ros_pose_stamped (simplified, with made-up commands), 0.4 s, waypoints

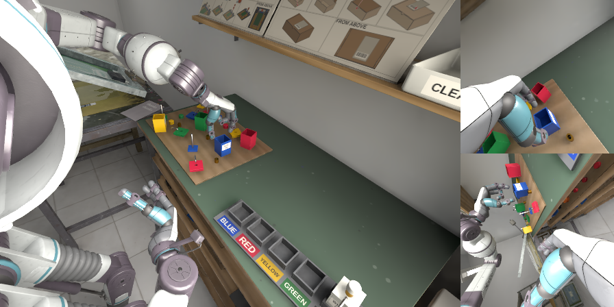R 224 24 907, -29 82 50, 51 57 -64, 119, tips 21 -14 152, 30 130 154, 6 130 155. L 575 169 890, -1 0 -100, -100 -2 1, 37, tips 21 -18 153, 21 -97 154, 8 -55 93. Base. Camera 171 -463 1395, 45 63 -63, 83 -56 3
right_pose: {position: {x: 0.2241, y: 0.0242, z: 0.9073}, orientation: {x: -0.430, y: -0.260, z: -0.170, w: 0.848}}
right_gripper: {position: 0.1190}
right_thumb: {thumb_x: 0.0213, thumb_y: -0.0136, thumb_z: 0.1519}
right_index: {index_x: 0.0299, index_y: 0.1296, index_z: 0.1536}
right_middle: {middle_x: 0.0058, middle_y: 0.1303, middle_z: 0.1545}
left_pose: {position: {x: 0.5749, y: 0.1687, z: 0.8904}, orientation: {x: 0.713, y: -0.701, z: -0.004, w: 0.003}}
left_gripper: {position: 0.0375}
left_thumb: {thumb_x: 0.0212, thumb_y: -0.0182, thumb_z: 0.1532}
left_index: {index_x: 0.0214, index_y: -0.0974, index_z: 0.1544}
left_middle: {middle_x: 0.0084, middle_y: -0.0546, middle_z: 0.0927}
base: {forward: 0.0000, left: 0.0000, turn_left: 0.000}

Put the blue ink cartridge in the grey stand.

right_pose: {position: {x: 0.2243, y: 0.0240, z: 0.9073}, orientation: {x: -0.430, y: -0.259, z: -0.170, w: 0.848}}
right_thumb: {thumb_x: 0.0212, thumb_y: -0.0135, thumb_z: 0.1519}
right_index: {index_x: 0.0300, index_y: 0.1295, index_z: 0.1536}
right_middle: {middle_x: 0.0057, middle_y: 0.1302, middle_z: 0.1545}
left_pose: {position: {x: 0.5791, y: 0.1698, z: 0.8541}, orientation: {x: 0.716, y: -0.698, z: -0.001, w: 0.001}}
left_gripper: {position: 0.0377}
left_thumb: {thumb_x: 0.0219, thumb_y: -0.0178, thumb_z: 0.1532}
left_index: {index_x: 0.0213, index_y: -0.0977, index_z: 0.1544}
left_middle: {middle_x: 0.0084, middle_y: -0.0547, middle_z: 0.0924}
base: {forward: 0.0001, left: -0.0001, turn_left: 0.000}
